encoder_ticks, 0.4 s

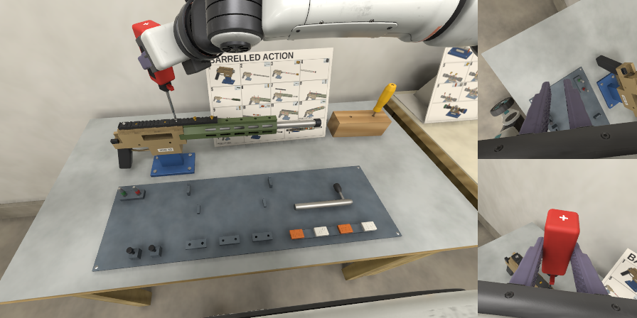R joints 106 19 -95 101 51 -47 -114, 580 116 1157, 68 57 -46, 64 -77 0, 42. L joints 107 97 -83 131 94 -95 -76, 352 400 1064, 31 0 -95, 89 -34 29, 22. Torso joints 381. Base. Head -6 51. Camera 146 -8 1344, 63 -6 -78, -10 -99 0
3253,2266,966,3202,2624,1517,746,42,3270,3147,1109,3534,3123,968,1184,22,381,0,0,2048,1981,2627

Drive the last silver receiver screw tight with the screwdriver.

3237,2266,960,3204,2599,1521,757,32,3269,3145,1107,3530,3122,969,1183,22,381,0,0,2048,1981,2627
